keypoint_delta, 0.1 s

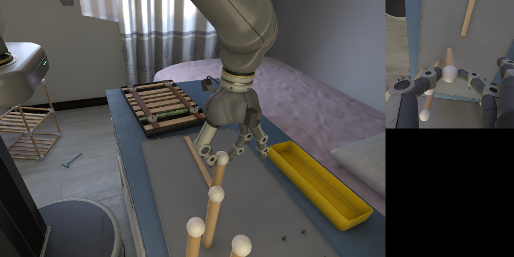R 92 352 399, 0 100 0, 88 0 47, 27, tips 0 -26 176, 30 98 175, 0 24 178, -30 98 175. Base. Camera 1366, 4 57 82, 100 -7 0

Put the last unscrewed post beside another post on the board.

R499520499514500508488500493t500511496i500500500m500483494r500500500 B500500500
